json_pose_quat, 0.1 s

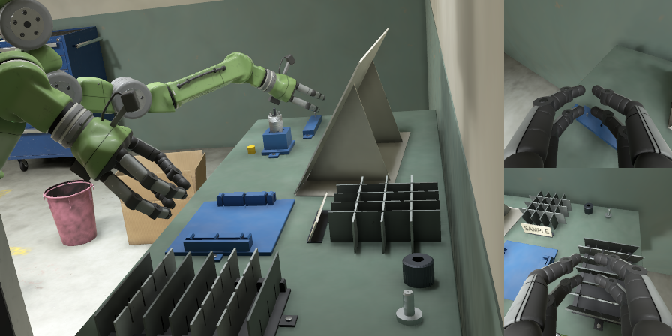R 599 -303 167, 69 16 -71, 23 -97 0, 17, tips 18 -16 146, 18 17 146, -18 17 146, -18 -17 146. L 643 652 59, 71 47 -53, 55 -83 0, 9, tips 18 13 147, 18 -12 146, -18 -13 147, -18 12 146. Base. Camera 947 -1048 469, -28 91 -32, 96 25 -12
{"right": {"position": [0.599, -0.303, 0.167], "rotation": [0.043, -0.918, -0.107, -0.380], "gripper": 0.017, "thumb": [0.018, -0.016, 0.146], "index": [0.018, 0.017, 0.146], "middle": [-0.018, 0.017, 0.146], "ring": [-0.018, -0.017, 0.146]}, "left": {"position": [0.643, 0.652, 0.059], "rotation": [0.141, -0.837, -0.253, -0.465], "gripper": 0.009, "thumb": [0.018, 0.013, 0.147], "index": [0.018, -0.012, 0.146], "middle": [-0.018, -0.013, 0.147], "ring": [-0.018, 0.012, 0.146]}, "base": [0.000, 0.000, 0.000]}

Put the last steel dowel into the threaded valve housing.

{"right": {"thumb": [0.018, -0.017, 0.146]}, "left": {"position": [0.643, 0.653, 0.051], "gripper": 0.008, "thumb": [0.018, 0.012, 0.146], "index": [0.018, -0.011, 0.146], "ring": [-0.018, 0.013, 0.146]}}
